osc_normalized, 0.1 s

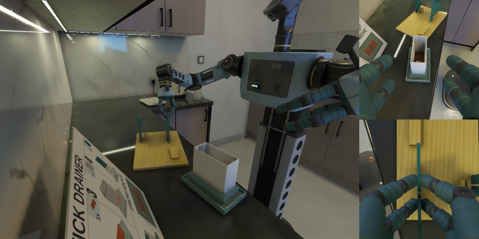R 462 -273 138, 17 41 -89, 92 -39 0, 0, tips 19 -7 130, 19 7 130, -19 7 131, -19 -7 131. L 475 293 320, 14 -81 -57, -99 -17 0, 66, tips 19 41 131, 19 -41 131, -19 -41 131, -19 41 131. Base. Camera 861 458 437, -51 -78 -36, -84 54 1

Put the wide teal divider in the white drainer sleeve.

[0.000, 0.000, 0.038, 0.000, 0.000, 0.000, 1.00, 0.000, 0.000, 0.000, 0.000, 0.000, 0.000, 0.000, 0.000, 0.000, 0.000, 0.000, 0.000, 0.000, 0.000, 0.000, 0.000, 0.000, 0.000, -0.20, 0.000, 0.000, 0.000, 0.000, 0.000, 0.000, 0.000, 0.000, 0.000, 0.000, 0.000, 0.000, 0.000, 0.000, 0.000]
